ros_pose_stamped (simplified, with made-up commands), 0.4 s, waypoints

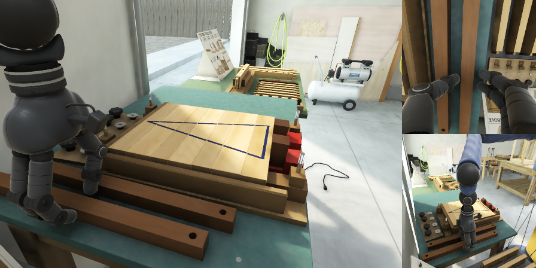R 741 188 44, 0 0 -100, -26 97 0, 39, tips 0 -32 177, 15 30 178, -15 30 178. Base. Camera 416 316 310, 49 -74 -46, -83 -55 1
pose: {position: {x: 0.7406, y: 0.1885, z: 0.0442}, orientation: {x: 0.129, y: -0.992, z: 0.000, w: 0.002}}
gripper: {position: 0.0394}
thumb: {thumb_x: 0.0000, thumb_y: -0.0317, thumb_z: 0.1769}
index: {index_x: 0.0152, index_y: 0.0302, index_z: 0.1778}
middle: {middle_x: -0.0152, middle_y: 0.0302, middle_z: 0.1777}
base: {forward: 0.0000, left: 0.0000, turn_left: 0.000}

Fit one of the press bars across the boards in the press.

pose: {position: {x: 0.7414, y: 0.1858, z: 0.0338}, orientation: {x: 0.129, y: -0.992, z: 0.000, w: 0.002}}
gripper: {position: 0.0390}
thumb: {thumb_x: 0.0000, thumb_y: -0.0312, thumb_z: 0.1768}
index: {index_x: 0.0152, index_y: 0.0297, index_z: 0.1778}
middle: {middle_x: -0.0152, middle_y: 0.0297, middle_z: 0.1777}
